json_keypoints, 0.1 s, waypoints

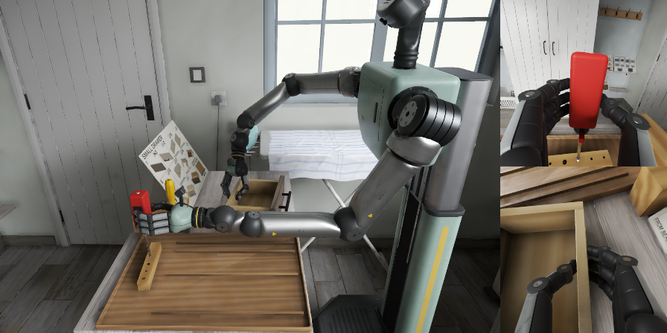R 577 -130 59, 9 64 -76, 98 -19 -4, 9, tips 0 -15 144, 23 12 146, 0 11 146, -23 11 146. L 810 204 196, 100 -8 3, -8 -100 1, 35, tips 0 28 145, 23 -25 147, 0 -25 146, -23 -25 145. Base. Camera 483 1022 725, 2 -91 -42, -100 -2 -2
{"right": {"points": [566.1, -206.5, 150.6, 563.2, -127.3, 59.4, 591.2, -132.7, 58.3], "thumb": [0.0, -14.8, 143.8], "index": [23.0, 11.8, 146.3], "middle": [0.0, 11.4, 146.0], "ring": [-23.0, 10.9, 146.2]}, "left": {"points": [690.8, 213.5, 192.7, 808.3, 176.5, 196.2, 812.6, 231.8, 195.8], "thumb": [0.0, 28.4, 145.0], "index": [23.0, -24.7, 146.6], "middle": [0.0, -24.8, 145.9], "ring": [-23.0, -24.9, 145.5]}, "base": [0.0, 0.0, 0.000]}

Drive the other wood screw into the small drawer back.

{"right": {"points": [566.4, -206.4, 150.4, 567.8, -127.5, 59.5, 587.5, -131.2, 58.8], "thumb": [0.0, 16.1, 124.2], "index": [23.0, -7.4, 137.1], "middle": [0.0, -7.0, 137.9], "ring": [-23.0, -8.3, 136.9]}, "left": {"points": [690.8, 213.6, 189.1, 808.7, 183.2, 191.3, 812.0, 224.7, 191.0], "thumb": [0.0, -5.9, 130.8], "index": [23.0, -6.7, 140.8], "middle": [0.0, -3.0, 138.1], "ring": [-23.0, -3.0, 137.6]}, "base": [0.0, -0.3, 0.001]}
